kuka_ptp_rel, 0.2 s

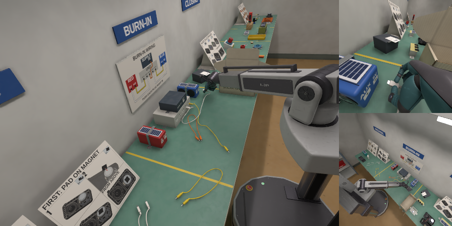R joints 48 73 155 -27 -36 87, 535 -574 38, 48 -8 -87, -29 -95 -8, 0, tips 18 35 105, 21 57 104, 7 32 69, -8 29 63, -17 31 56. Torso joints 702. Base. Camera 375 702 785, 29 -76 -58, -96 -25 -15

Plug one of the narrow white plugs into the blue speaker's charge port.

PTP_REL {A1 -0.75, A2 1.86, A3 22.5, A4 2.22, A5 -8.53, A6 -3.03}
GRIP(0.5)
SET_thumb({thumb_x 1.3, thumb_y 1.0, thumb_z -0.9})
SET_index({index_x 0.7, index_y -1.7, index_z -1.6})
